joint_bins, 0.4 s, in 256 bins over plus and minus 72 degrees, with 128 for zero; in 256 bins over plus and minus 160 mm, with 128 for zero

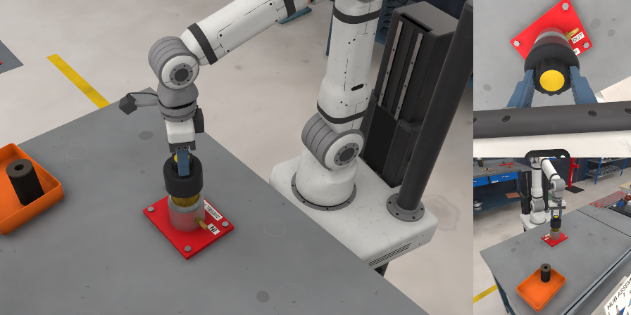R joints 2 -5 117 -1 68 -166, 423 -16 191, 1 -1 -100, -28 -96 1, 45. Torso joints 386. Base. Camera 641 642 846, -33 -65 -69, -89 46 0

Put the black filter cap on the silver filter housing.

128 131 134 128 120 128 82 128 128 128 128
